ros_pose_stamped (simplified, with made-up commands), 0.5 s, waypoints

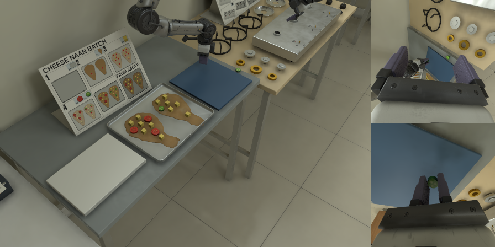R 89 -123 68, 0 0 -100, -81 58 0, 20. L 156 248 292, -64 -31 -71, 64 30 -71, 94. Base. Camera 1310 -779 1065, -63 29 -72, 41 91 1
right_pose: {position: {x: 0.0893, y: -0.1233, z: 0.0679}, orientation: {x: -0.458, y: 0.889, z: 0.000, w: 0.001}}
right_gripper: {position: 0.0203}
left_pose: {position: {x: 0.1557, y: 0.2478, z: 0.2915}, orientation: {x: -0.493, y: -0.781, z: 0.324, w: 0.203}}
left_gripper: {position: 0.0940}
base: {forward: 0.0000, left: 0.0000, turn_left: 0.000}

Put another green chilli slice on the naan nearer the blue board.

right_pose: {position: {x: 0.2011, y: -0.2916, z: 0.0686}, orientation: {x: -0.286, y: 0.958, z: 0.000, w: 0.000}}
right_gripper: {position: 0.0182}
left_pose: {position: {x: 0.1562, y: 0.2475, z: 0.2916}, orientation: {x: -0.494, y: -0.781, z: 0.324, w: 0.203}}
